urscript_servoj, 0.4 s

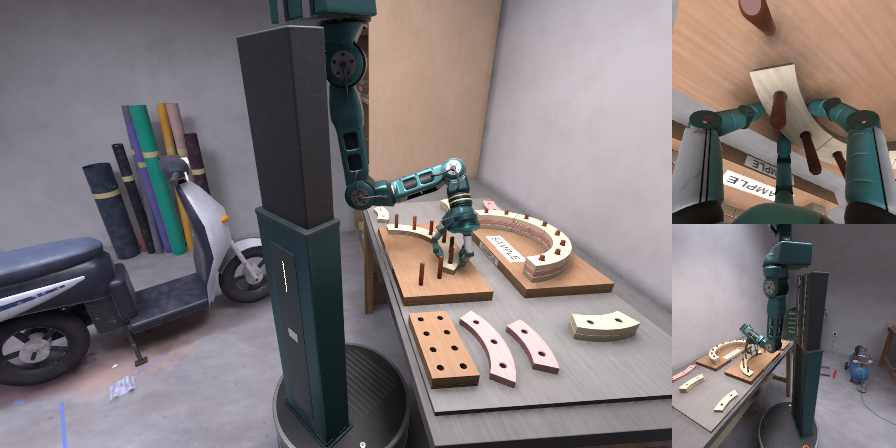R joints 49 0 110 -38 -96 -115, 230 -280 64, 0 0 -100, 55 83 0, 55, tips 0 -34 151, 36 21 152, -28 16 151. Torso joints 765. Base. Camera -557 -661 573, 59 68 -43, 74 -67 -5
servoj([0.8628, -0.0004, 1.9200, -0.6715, -1.6732, -2.0061])
rq_move(159)
set_thumb([0.000, -0.034, 0.151])
set_index([0.036, 0.021, 0.152])
set_middle([-0.028, 0.016, 0.151])
set_torso([0.765])
set_base([0.000, 0.000, 0.0000])

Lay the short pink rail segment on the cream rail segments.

servoj([0.8766, 0.0611, 2.0909, -0.6923, -1.8394, -2.1703])
rq_move(128)
set_thumb([0.000, -0.043, 0.152])
set_index([0.040, 0.023, 0.152])
set_middle([-0.038, 0.022, 0.152])
set_base([0.000, 0.000, -0.0002])
